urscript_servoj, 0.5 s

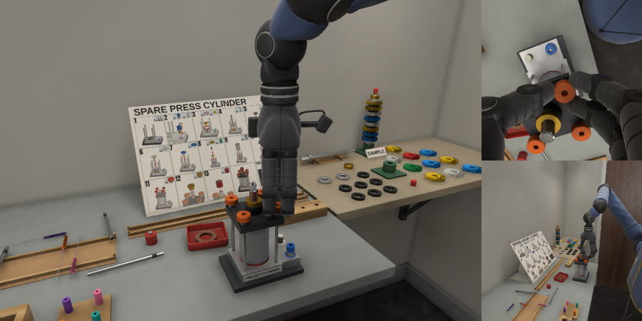R joints 143 18 -104 124 -61 43 48, 488 62 960, -1 1 -100, -90 44 1, 13, tips 0 -18 176, 15 17 178, -15 17 177. Torso joints 386. Base. Camera 56 308 1234, 86 -36 -36, -39 -92 -2
servoj([2.4903, 0.3061, -1.8149, 2.1664, -1.0636, 0.7432, 0.8359])
rq_move(234)
set_thumb([0.000, -0.018, 0.176])
set_index([0.015, 0.017, 0.178])
set_middle([-0.015, 0.017, 0.177])
set_torso([0.386])
set_base([0.000, 0.000, 0.0000])

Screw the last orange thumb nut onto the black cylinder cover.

servoj([2.4589, 0.3157, -1.7697, 2.1681, -1.1174, 0.7374, 1.4533])
rq_move(255)
set_thumb([0.000, -0.005, 0.170])
set_index([0.015, 0.007, 0.174])
set_middle([-0.015, 0.007, 0.173])
set_base([0.000, 0.000, 0.0003])
